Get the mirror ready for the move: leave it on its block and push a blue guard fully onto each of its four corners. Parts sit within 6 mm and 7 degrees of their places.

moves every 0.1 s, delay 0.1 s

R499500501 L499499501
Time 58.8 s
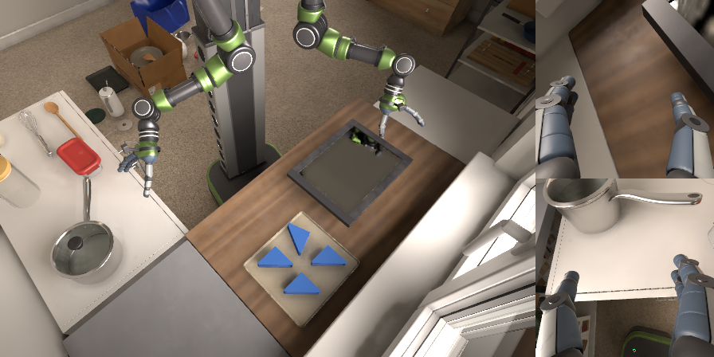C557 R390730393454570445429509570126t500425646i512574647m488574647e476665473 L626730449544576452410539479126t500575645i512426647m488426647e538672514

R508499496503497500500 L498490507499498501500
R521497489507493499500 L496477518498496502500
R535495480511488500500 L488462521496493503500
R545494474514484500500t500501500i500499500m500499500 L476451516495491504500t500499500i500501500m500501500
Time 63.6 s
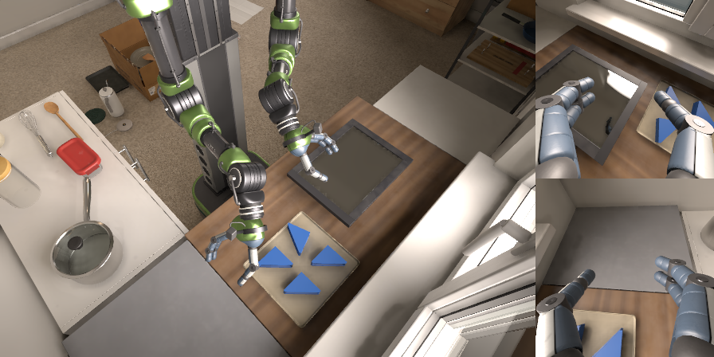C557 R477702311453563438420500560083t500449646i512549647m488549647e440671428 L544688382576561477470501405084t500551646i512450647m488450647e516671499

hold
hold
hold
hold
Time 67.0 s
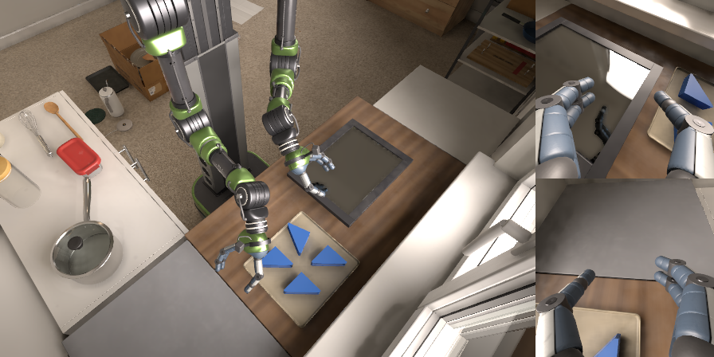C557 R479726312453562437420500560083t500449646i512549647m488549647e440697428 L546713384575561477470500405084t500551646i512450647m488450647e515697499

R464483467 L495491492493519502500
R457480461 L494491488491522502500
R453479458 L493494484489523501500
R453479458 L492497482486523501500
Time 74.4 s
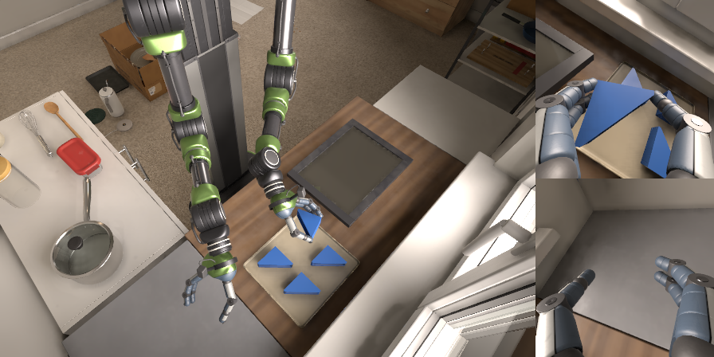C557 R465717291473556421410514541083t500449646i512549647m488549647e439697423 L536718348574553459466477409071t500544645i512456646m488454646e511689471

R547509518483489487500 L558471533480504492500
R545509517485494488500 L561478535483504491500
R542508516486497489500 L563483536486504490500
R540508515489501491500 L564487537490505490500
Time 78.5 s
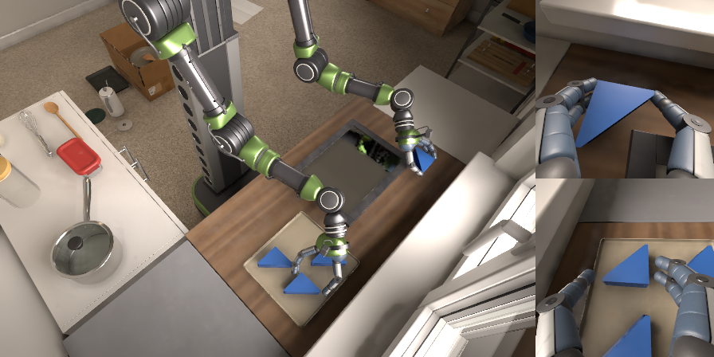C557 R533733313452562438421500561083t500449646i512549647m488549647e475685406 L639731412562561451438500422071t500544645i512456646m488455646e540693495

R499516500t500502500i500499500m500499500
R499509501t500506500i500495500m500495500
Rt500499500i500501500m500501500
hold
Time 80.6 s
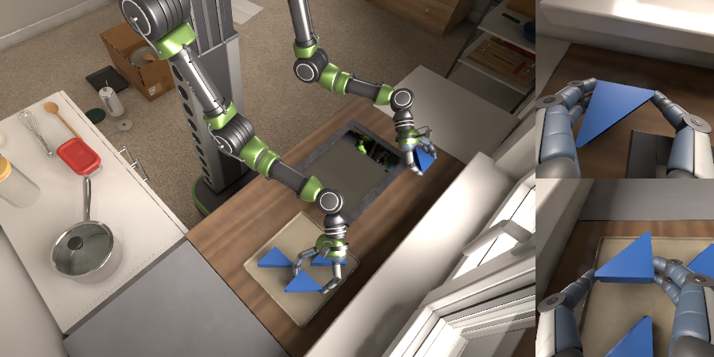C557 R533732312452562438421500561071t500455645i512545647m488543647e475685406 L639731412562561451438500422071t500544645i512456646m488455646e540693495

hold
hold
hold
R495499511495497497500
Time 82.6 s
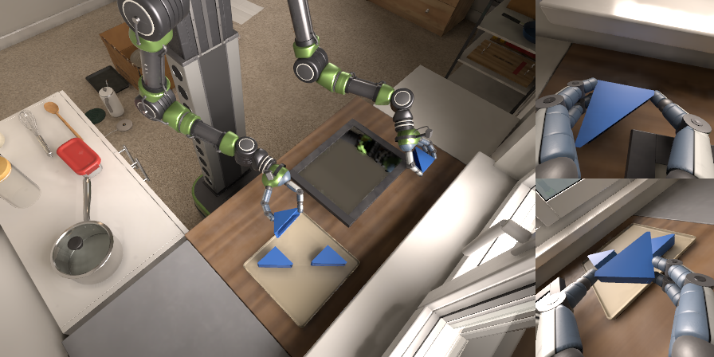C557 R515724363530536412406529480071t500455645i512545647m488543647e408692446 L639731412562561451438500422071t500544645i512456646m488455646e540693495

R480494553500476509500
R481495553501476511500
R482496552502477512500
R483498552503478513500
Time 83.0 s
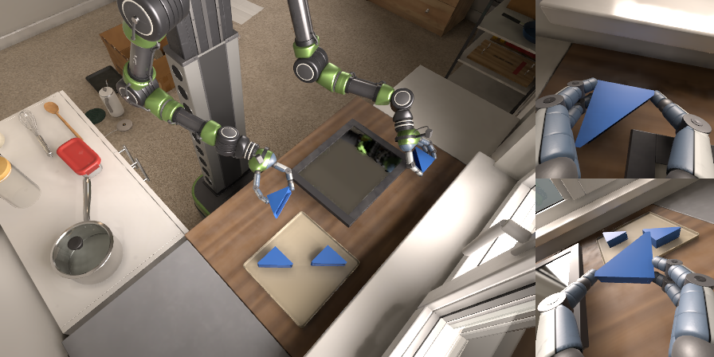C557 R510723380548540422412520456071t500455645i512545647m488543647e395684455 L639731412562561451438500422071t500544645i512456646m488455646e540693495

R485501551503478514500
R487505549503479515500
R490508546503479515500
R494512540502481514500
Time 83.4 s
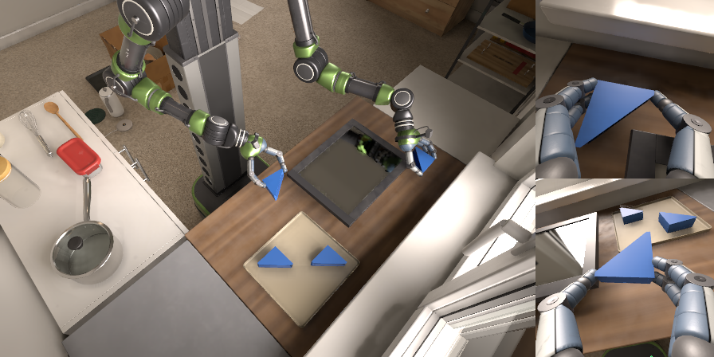C557 R506723393557549434421510440071t500455645i512545647m488543647e386678459 L639731412562561451438500422071t500544645i512456646m488455646e540693495

R498515533502483513500
R501516525501487511500
R503515517501491508500
R503511510501494505500
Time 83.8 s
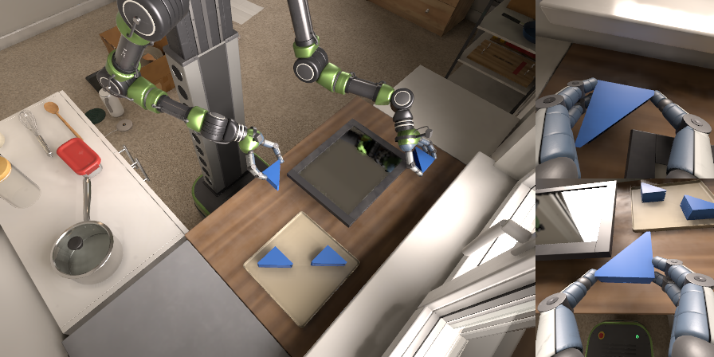C557 R505728405561559447434500425071t500455645i512545647m488543647e382676457 L639731412562561451438500422071t500544645i512456646m488455646e540693495

hold
hold
hold
R499499501
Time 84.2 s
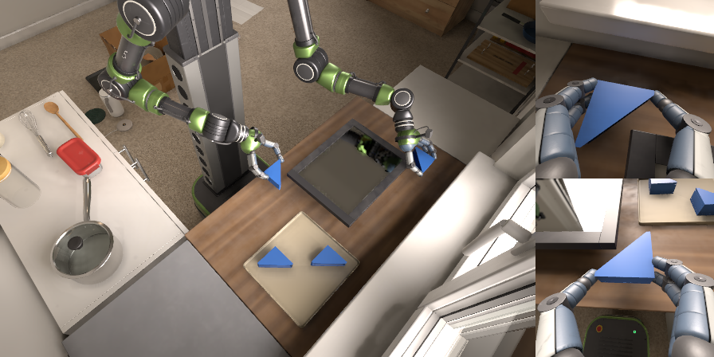C557 R506730407561561449437499423071t500455645i512545647m488543647e383677455 L639731412562561451438500422071t500544645i512456646m488455646e540693495

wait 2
R502499500 L495497500
R506498500 L491495500501501500500
R509497500 L487495500
R510497501 L484496500
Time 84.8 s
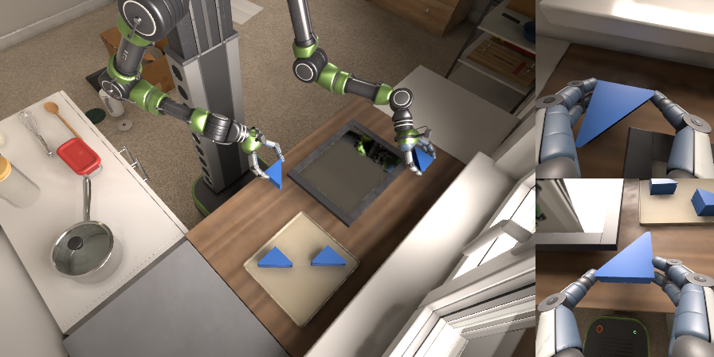C557 R507730407561561450437499423071t500455645i512545647m488543647e383677455 L637730412562561451438501422071t500544645i512456646m488455646e539693495

R512498501 L483498501
R514498501 L482499501
R516499500 L483499502
R517500500 L485499501
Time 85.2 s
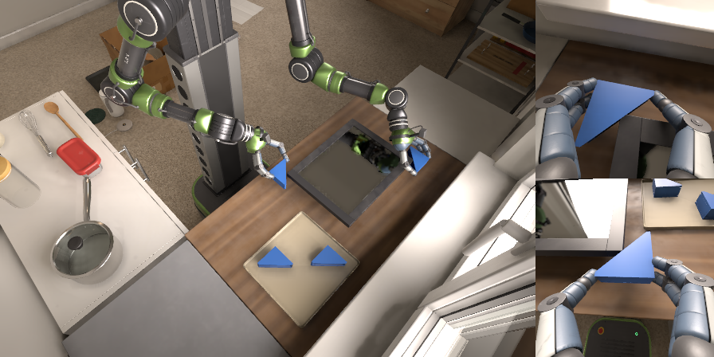C557 R511729407561561449437499423071t500455645i512545647m488543647e385680451 L633730412562562451437501422071t500544645i512456646m488454646e536694497

R517500500 L488499501
R516499501
R512498501
hold
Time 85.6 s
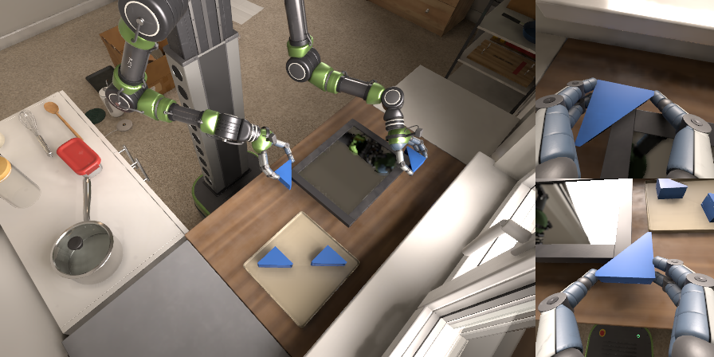C557 R515730407560562449436499423071t500456645i512545647m488543647e388683447 L630730412562561451437501422072t500544645i512456646m488454646e533695498

hold
Ri500486499m500485499
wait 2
Lt500493500i500506500m500507500
Rt500510499i500489499m500489499 L499500500500499501500t500501500i500501500m500501500
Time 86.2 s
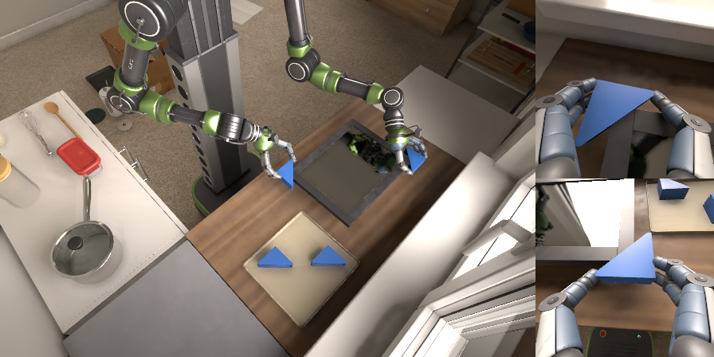C557 R516730407560562449436499423071t500456645i512546646m488544646e389683446 L630730412562562451437501422072t500544645i512456646m488454646e533695498

R500499501t500503500i500496500m500496500 L501499500503494506500t500502500i500499500m500499500
R499499500500499500500t500499500i500501500m500501500 L504499499506489510500t500503500i500498500m500498500
R496500500502493503500t500498500i500502500m500502500 L506497498508485514500t500503500i500496500m500496500
R494500500504487506500t500497500i500503500m500503500 L507497498509483516500t500509500i500492500m500492500
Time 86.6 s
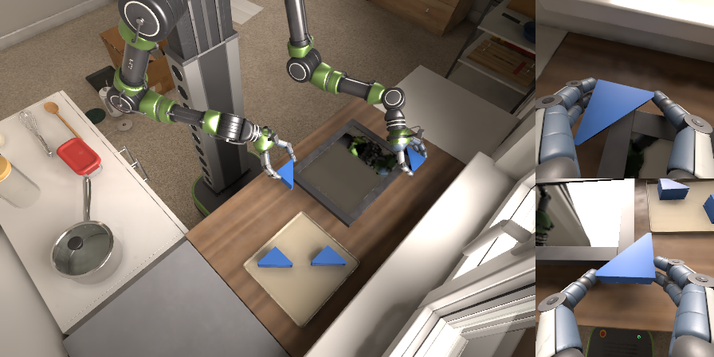C557 R516730407560562449436499423073t500455645i512547646m488545646e389683446 L630730412561565455440500420076t500546645i512454647m488452646e534695497

R492499500507481509500t500496500i500504500m500504500 L507497498510483517500t500510500i500494500m500494500
R492498500508478509500t500501500i500495500m500495500 L506498499510482517500t500496500i500505500m500505500
R492498497507479509500t500501500i500495500m500495500 L506499502508481516500i500510500m500512500
R493500493505480509500t500501500 L505500506506479515500t500489500i500510500m500512500
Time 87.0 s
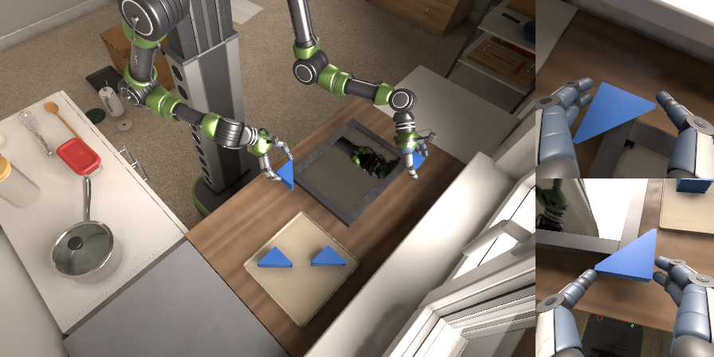C557 R514730407562570465452499412077t500452645i512547647m488545646e396685455 L633730411553581474457500410083t500551645i512451647m488449647e539693492

R494500491504482509500t500505500i500497500m500497500 L505500510504477514500t500493500m500505500
R495501489503483509500t500517498i500488499m500489499 L505500512503477513500t500484498i500512499m500511499
R495501489503483509500t500527496i500480498m500481498 L504501513503477513500t500474495i500520497m500519497
R496501489503484508500t500526494i500479497m500481497 L504501513503478512500t500502500i500499500m500501500
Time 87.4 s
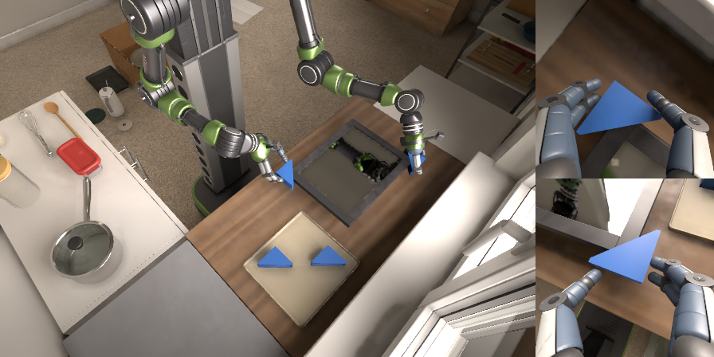C557 R513730405561577480470499405059t500463645i512540646m488537646e408689457 L634731414545589490480499402057t500536645i512463646m488461646e543691489

R501501493502488506500t500490502i500503501m500507501 L498500509502483509500t500511502m500494501
R507500497t500480503i500508501m500514502 L491500505t500517502m500491501
R513501500t500477503i500511501 L486499501t500507500m500496500
R515500502t500491500i500506500 L484499499t500501500m500499500
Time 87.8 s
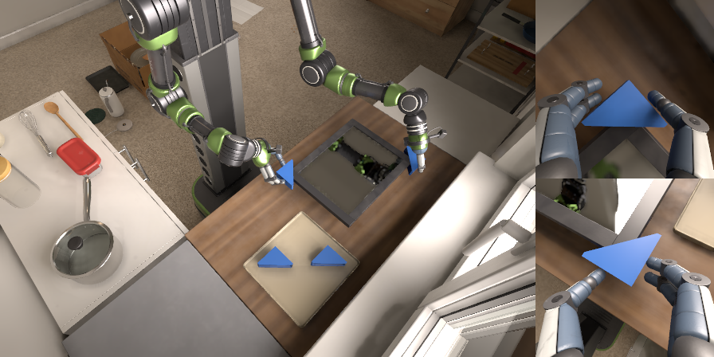C557 R513731402558580489482500402061t500460645i512539647m488537647e416693453 L634731417537593499497500400066t500543646i512460646m488459647e545690487

R515499503t500499500i500502500 L482499498
R515499503t500503500i500498500 L481500498m500502500
R516499503t500503500i500495501 L480500497i500501500m500501500
R517499502t500503500i500492501 L479501497t500495500i500504500m500505500
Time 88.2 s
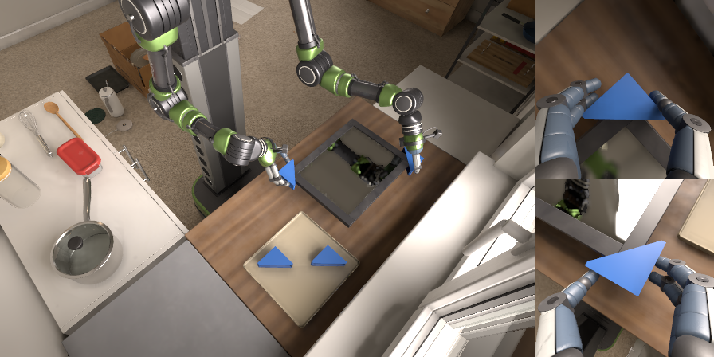C557 R518731403558581489482500402071t500456645i512548646m488541647e417694449 L630731416538593499498500400069t500544645i512460646m488455647e542691488

R519499502t500503500i500490501 L477501497t500491499i500507499m500510499
R520499503t500503500i500488500 L476501497t500486498i500510499m500515498
R518499503i500487500 L477501497m500514498
R515499503t500504501i500486500 L480501498t500493499i500502500m500512499
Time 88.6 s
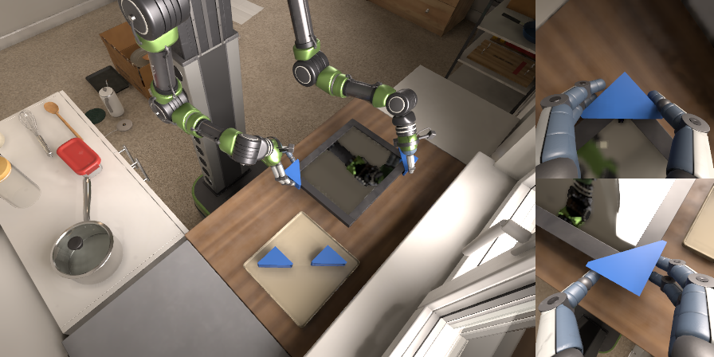C557 R522731404557581489482500402071t500457645i512549646m488541647e419695446 L624731415537593499498500400063t500540645i512467646m488453647e539692489

Ri500483500 L484501498t500496500i500497501m500511500
Ri500479500 Lt500499501i500496501m500510500
R508499502t500503500i500475500 Lt500500501i500496501m500510500
Ri500472500m500496500 Lt500501500i500496500m500509500
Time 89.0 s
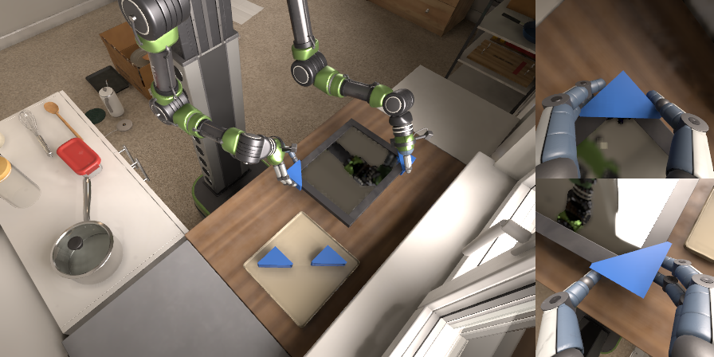C557 R524731404557581488480500402074t500458646i512554646m488544647e420695445 L623731415538592498496500400065t500539645i512465647m488449647e538693490

Ri500469499 L489501499t500501500
Ri500467499m500495500
R506499501t500502500i500465498m500494500 L492501499t500496500i500502500m500514500
R499499500i500463497 L500501500t500491499i500505499m500518500
R491498498i500461496 L509501502m500515500
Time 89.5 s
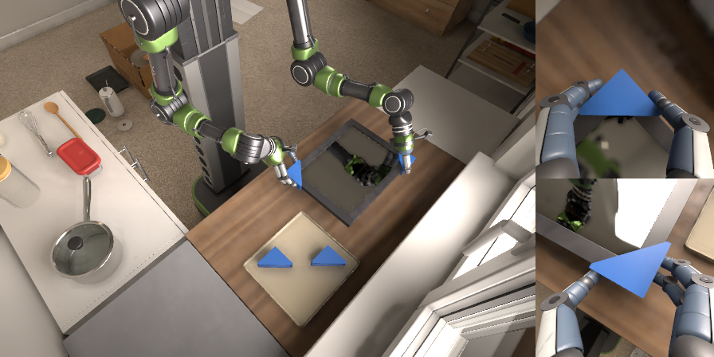C557 R524731404557581488480500402073t500458646i512553646m488543647e419695445 L622731415538592498495500400070t500542646i512463647m488447646e538693490

R486498496i500461495m500495499 L512500506t500498500i500501500m500505501
R483496494t500500499i500468496m500504500 L513498509t500502500i500498500m500499500
R485490495m500507500 L511491509t500505501i500495501m500495500
R487483495500500500500t500501500i500485497m500506500 L508482505500500499500t500501500i500500501m500498499
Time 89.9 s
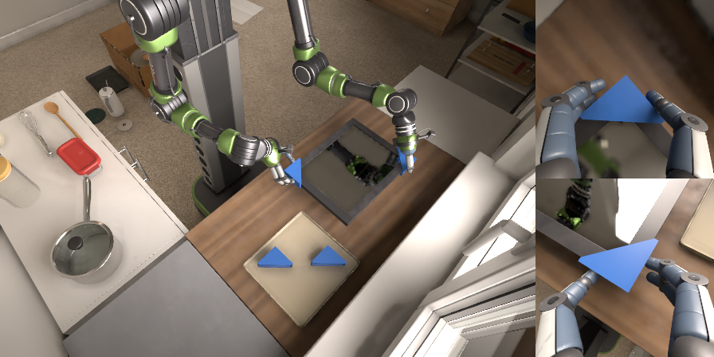C557 R520731402558581489481500402062t500455646i512531646m488539646e419694447 L625731416537593499497500400064t500539645i512465646m488451647e539692489

R485477486500503499500t500495500i500501500m500508500 L499471496500502498500t500506500i500491500m500496500
R479475472499507497500t500494500i500508502 L487464486500505496500t500509500i500487500m500493500
R471477456498511495500t500494500i500524503 L473462474500509495500t500509500m500495500
R466480445498514494500i500525502 L462464465500511494500m500501500
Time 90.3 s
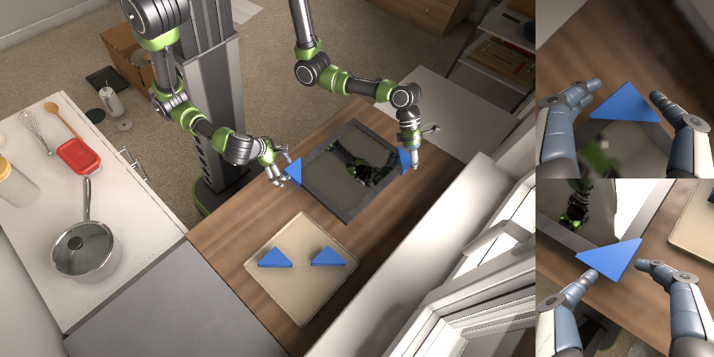C557 R516725399559580488479500402066t500452645i512523645m488548647e420694449 L626724416538592498495500400077t500546646i512457647m488445647e540692488

R462484439498517493500i500520501 L455469458499513493500m500504500
R461487436497518492500i500511500 L451474455498514492500m500506500
R461490435496519492500 L449480454498514492500m500505500
R461491435495519493500 L448484453498515492500
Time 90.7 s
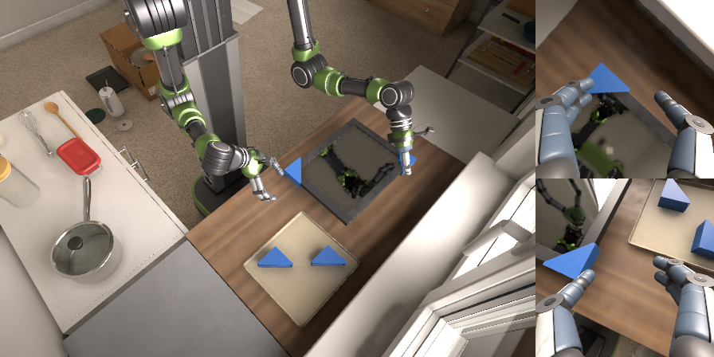C557 R506719380562575477464501407082t500449645i512547647m488549647e426694452 L614714404544589493483500402085t500551646i512450647m488447646e537692486

R461492435495519493500 L447488452497515492500
R460492435495519493500i500501500 L447491452497516492500
R460493435495519493500 L447495452496516492500
R460493435494519494500 L447497452496517492500
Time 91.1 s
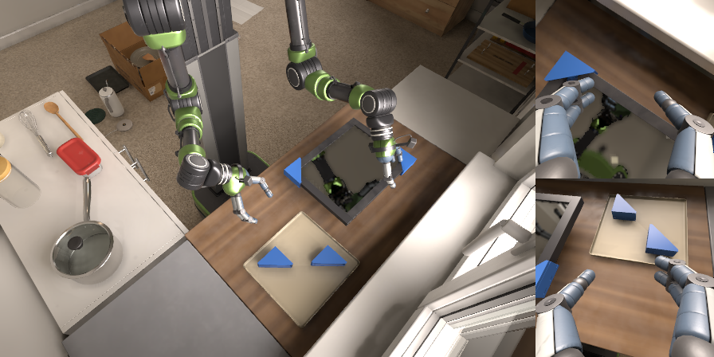C557 R494717360561569462447500415083t500449645i512549647m488549647e433696449 L598710389550585483468500405084t500551646i512450647m488450646e533692483

R461493435494519494500 L447500452495517492500
R462492436494518495500 L447501452495517492500
R465492441495516495500 L447504452495516492500
R469492447495513496500 L448506452494516492500
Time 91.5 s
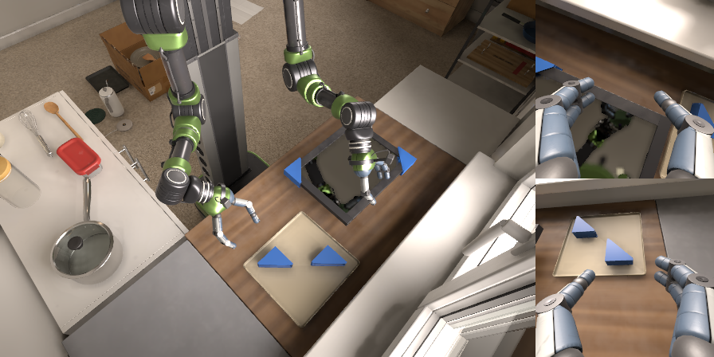C557 R483715339557562446431500427083t500449645i512549647m488549647e436697441 L583709373553579471451501413084t500551646i512450647m488450646e529692480

R475493458496510497500 L448508452494516493500
R481495470497507498500 L449511453494516493500
R488496482 L449514454494516494500
L450518455494515494500
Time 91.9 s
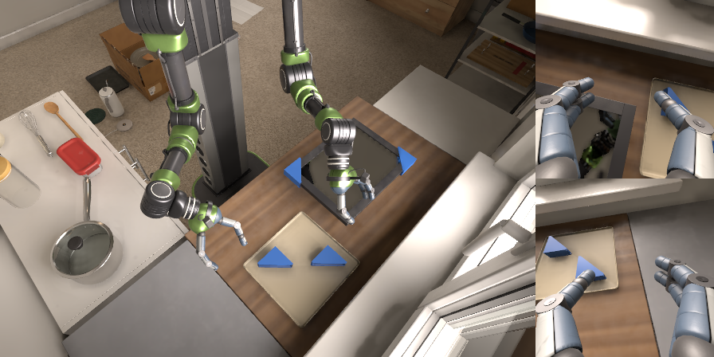C557 R474713324552558438423501436083t500449645i512549647m488549647e436697432 L567711357554573458438501422084t500551646i512450647m488450646e525691476

L451522456493515495500
L454527458493514495500
L460529464494512496500
L467531471495510497500
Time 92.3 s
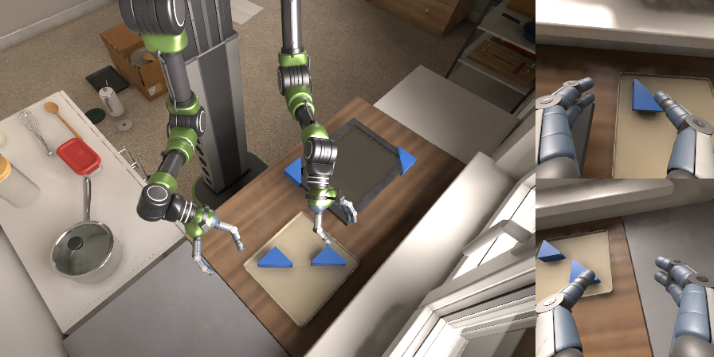C557 R473712321552557436422500437083t500449645i512549647m488549647e436697431 L552718343551567445426500433084t500551646i512450647m488450646e523689470

L476527480496508498500
L485523488497506499500
L492514494
L496508498
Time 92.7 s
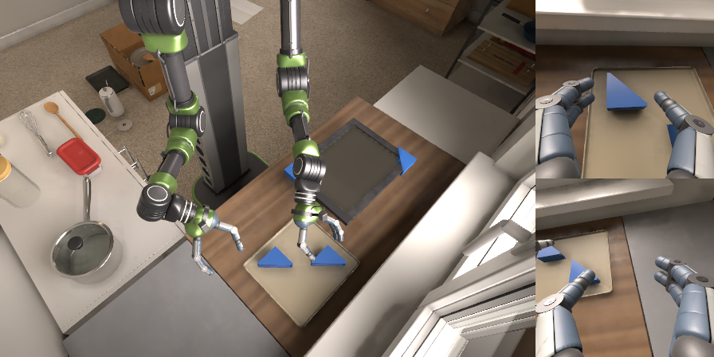C557 R473712321551557436422500437083t500449645i512549647m488549647e436697431 L543727334547563438420500440084t500551646i512450647m488450646e521687466

hold
hold
hold
hold
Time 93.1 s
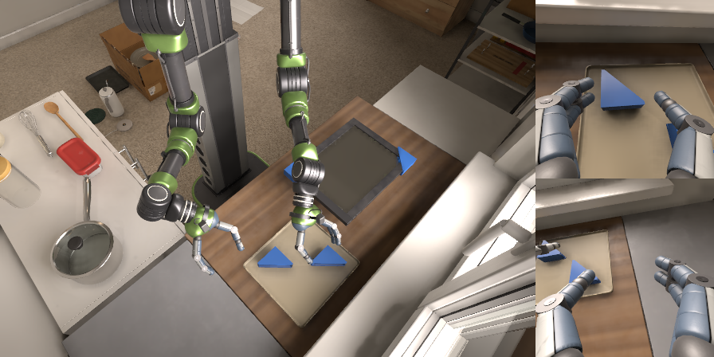C557 R473712321551557436422500437083t500449645i512549647m488549647e436697431 L542729333546562437419500441084t500551646i512450647m488450646e521686465

hold
hold
R501498502 L501499503
hold
hold
R501499502 L501499502
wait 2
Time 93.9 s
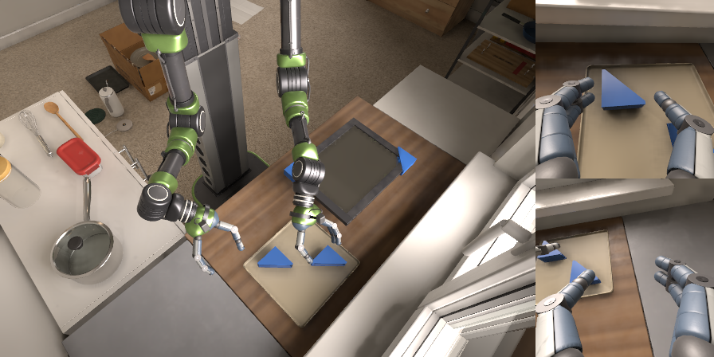C557 R473712321551557436422500437083t500449645i512549647m488549647e436697431 L542729334546562437419500441084t500551646i512450647m488450646e521686465

L500508501500500499500
L500517501500499499500
L500526502
L500527502
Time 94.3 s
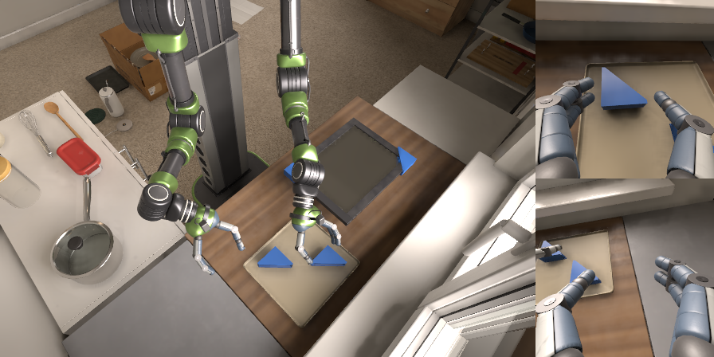C557 R473712321551557436422500437083t500449645i512549647m488549647e436697431 L543732334547562437419500441084t500551646i512450647m488450646e521686465

L500523502t500496500i500503500m500504500
L500516501t500498500i500502500m500502500
L500509501t500495500i500504500m500504500
Lt500501500i500501500m500500501
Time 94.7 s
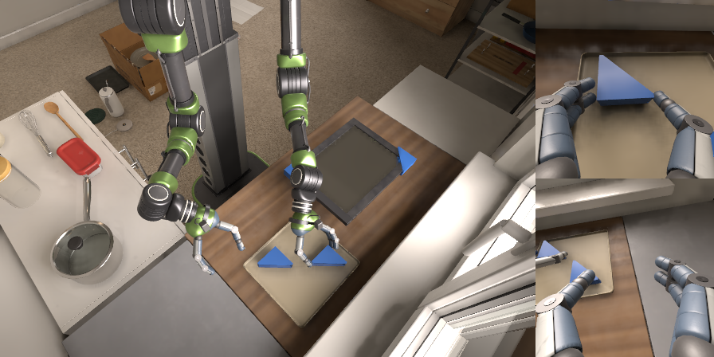C557 R473712321551557436422500437083t500449645i512549647m488549647e436697431 L543739334547562437420500440080t500549646i512452647m488452646e521686464

Lt500501500m500499500
Lt500496500i500504500m500504500
Li500505500
Lm500505500
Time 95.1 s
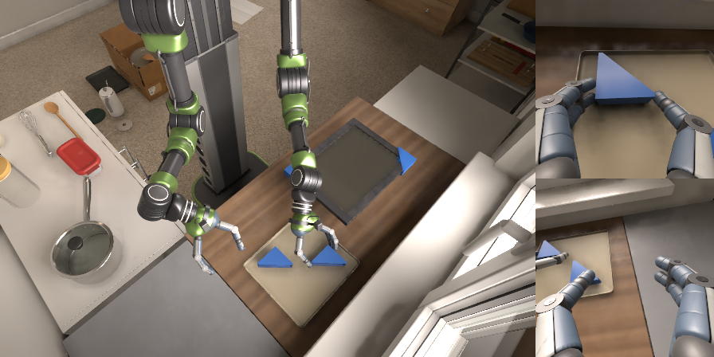C557 R473712321551557436422500437083t500449645i512549647m488549647e436697431 L543740334547562437420500440076t500547646i512454647m488454647e521685463

Lt500496500
Lt500484498i500512499m500511499
Lt500474496i500521498m500519498
Lt500473495i500522497m500520497
L500496501t500475495i500523497
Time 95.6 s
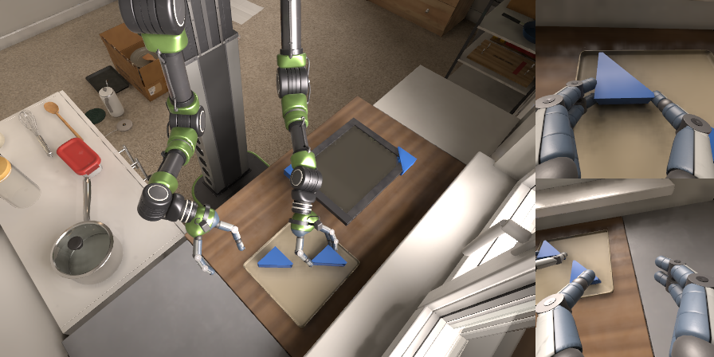C557 R473712321551557436422500437083t500449645i512549647m488549647e436697431 L543740334547562437420500440071t500544645i512455647m488456647e521685463

L500492501t500479497i500520498m500518498
L500485502t500482498i500517499m500515499
L500478502t500484499i500515499m500514499
L500473502t500486499m500513499
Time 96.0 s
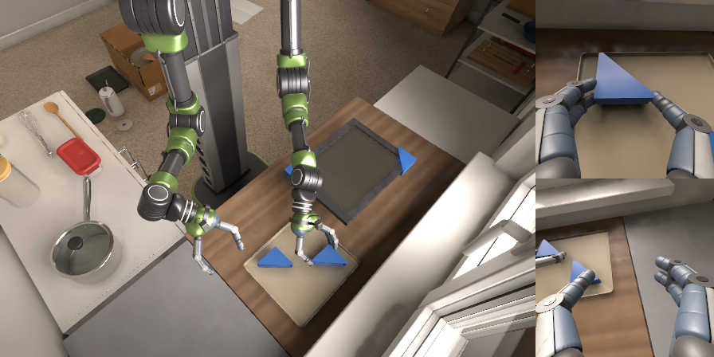C557 R473712321551557436422500437083t500449645i512549647m488549647e436697431 L543738334547562437420500440071t500543645i512455647m488456647e521686464

L500472501
L500479501i500514499m500512499
hold
hold
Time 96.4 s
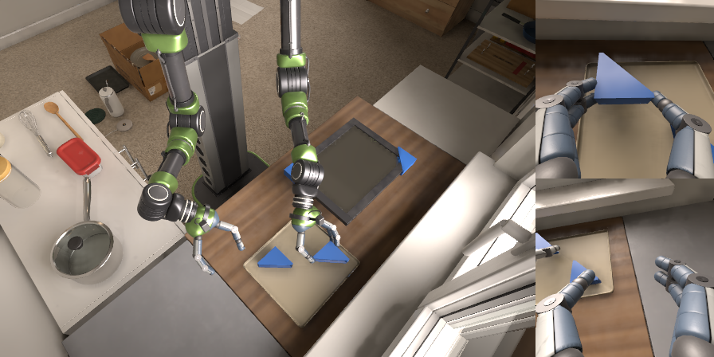C557 R473712321551557436422500437083t500449645i512549647m488549647e436697431 L543731334547562437420500440071t500544645i512455647m488456647e521686465

hold
L500498502
hold
hold
R498494501498505497500 L498491516499501500500
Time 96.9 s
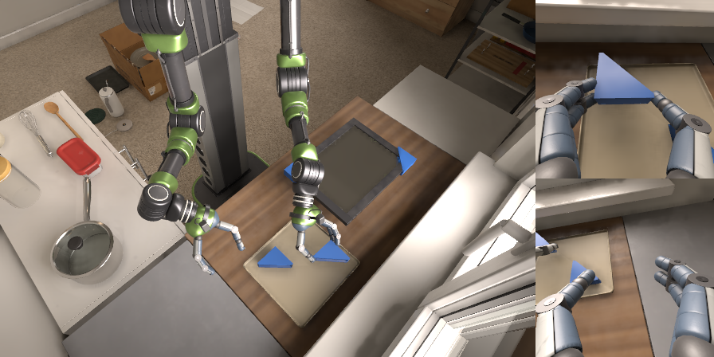C557 R473712321551557436422500437083t500449645i512549647m488549647e436697431 L543729334547562437420500440071t500544645i512455647m488456647e521686465

R495489500496511494500 L496483532499502500500
R492484499494516490500 L494477550500503500500
R490482498493519488500 L493475562500503499500
R488482497493521486500 L493477568500504499500
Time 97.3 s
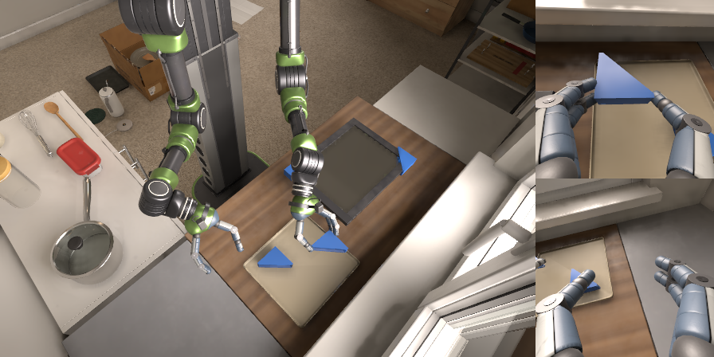C557 R472710321549553431417503444083t500449645i512549647m488549647e437697435 L542726340546562436419500442071t500544645i512455647m488456647e520690473

R487483495494522485500 L493480571500504500500
R485485494495522485500 L493482571500504500500
R485485493495522485500 L492484572500504500500
R484486493495522485500 L492485573500504500500
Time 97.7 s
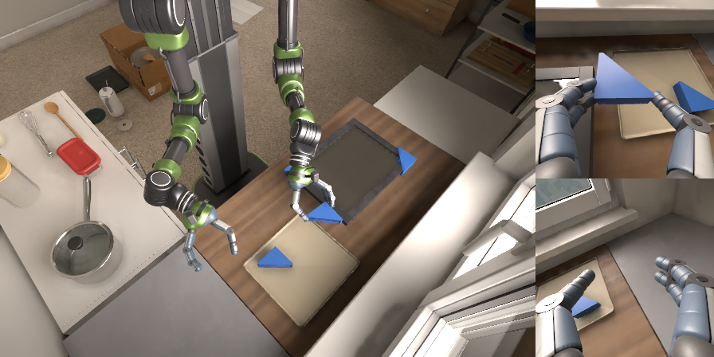C557 R467704318537541417407515466083t500449645i512549647m488549647e437697443 L539719364543562434416500446071t500544645i512455647m488456647e518696493

R484487493496522484500 L492486573500504500500
R483488493496522484500 L492487574500504500500
R483488492497521484500 L492488573500504499500
R483489492497521484500 L492490573500504499500
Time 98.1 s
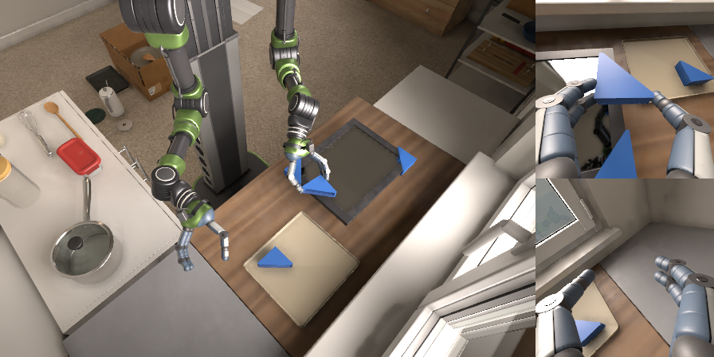C557 R462700315523532408405529487083t500449645i512549647m488549647e438696450 L536715386540562432414500450071t500544645i512455647m488456647e515697514

R483489491498521484500 L491492573500504499500
R482490491498522484500 L491494573500504500500
R482491491499522484500 L491496571500504500500
R482491491499522483500 L492499565500504500500
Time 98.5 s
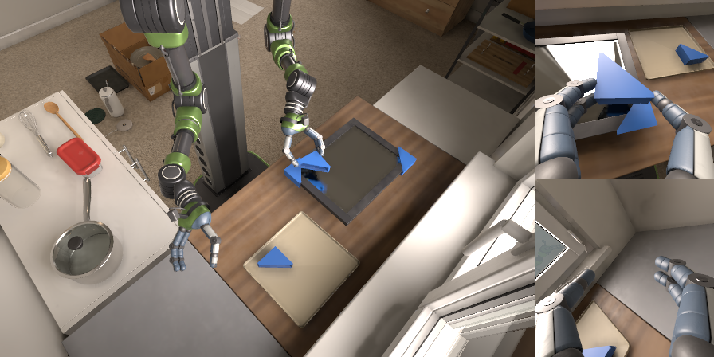C557 R457696312507528404411545507083t500449645i512549647m488549647e436695453 L533712408537561430412501453071t500544645i512455647m488456647e510693536

R482491491499521483500 L493503556
R482492490500521483500 L495506543500502500500
R482492490500521483500 L496508530
R483493489501521483500 L498506517
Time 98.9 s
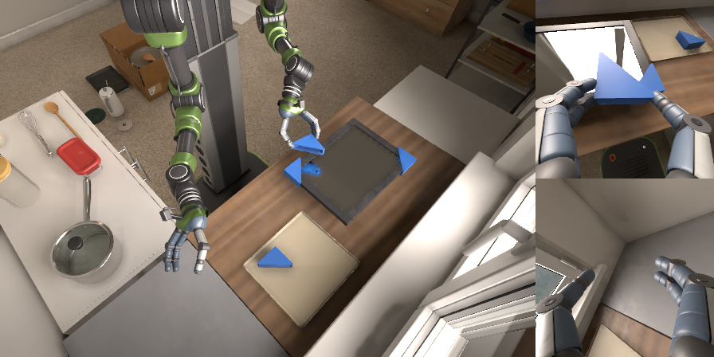C557 R452694310492527404422558523083t500449645i512549647m488549647e435695453 L531713424535561429410501456071t500544645i512455647m488456647e503685553

R483493489501521483500
R483493489501521483500 L500502504
R483493489502521483500
R483494490502520483500 L500500501
